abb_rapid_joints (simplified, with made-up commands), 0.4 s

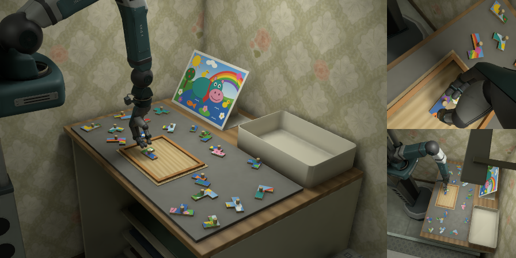R joints -10 59 115 7 -92, 429 32 70, 12 -59 -80, -18 78 -60, 29, tips 15 26 124, 21 67 125, 4 72 125. Torso joints 808. Camera -152 -1271 850, 46 77 -45, 86 -50 2
MoveAbsJ [-10.2,59.1,114.7,6.9,-92.4], v10, fine, tool0;
g_MoveTo 29.1;
Set_thumb [15.2,25.6,124.1];
Set_index [20.9,67.4,125.3];
Set_middle [4.3,72.1,125.3];
Set_torso [807.9];

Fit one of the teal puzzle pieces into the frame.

MoveAbsJ [-8.2,57.9,126.6,-24.8,-61.2], v400, fine, tool0;
g_MoveTo 27.1;
Set_thumb [15.0,25.1,124.1];
Set_index [21.2,67.8,125.6];
Set_middle [4.3,68.0,125.5];
